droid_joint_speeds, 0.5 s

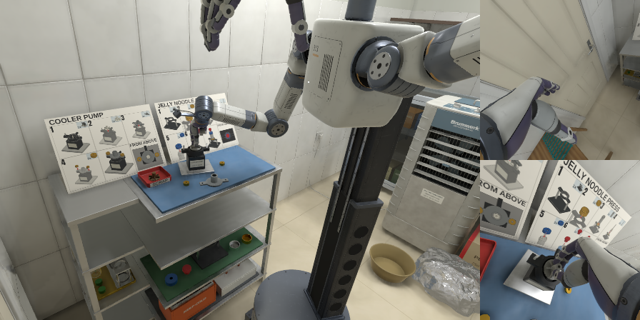R joints 6 16 -3 103 -21 -105 79, 461 -393 145, 0 0 -100, 10 -99 0, 7, tips 14 36 124, 24 58 125, 7 58 125, -10 43 56, -22 42 51. L joints 11 115 19 108 109 -75 25, 442 401 646, 0 0 -100, -100 0 0, 96, tips 15 12 123, 21 -106 124, 4 -106 125, -13 -107 122, -28 -104 102. Torso joints 901. Camera 548 763 676, -22 -86 -47, -97 22 6

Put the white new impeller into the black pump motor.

[-0.02, -0.02, 0.00, -0.06, -0.01, 0.07, 0.03, 1.00, 0.000, 0.000, 0.000, 0.000, 0.000, 0.000, 0.000, 0.000, 0.000, 0.000, 0.000, 0.000, 0.000, 0.000, 0.000, 0.00, 0.00, 0.00, 0.00, 0.00, 0.00, 0.00, 0.00, 0.000, 0.000, 0.000, 0.000, 0.000, 0.000, 0.000, 0.000, 0.000, 0.000, 0.000, 0.000, 0.000, 0.000, 0.000, 0.000]
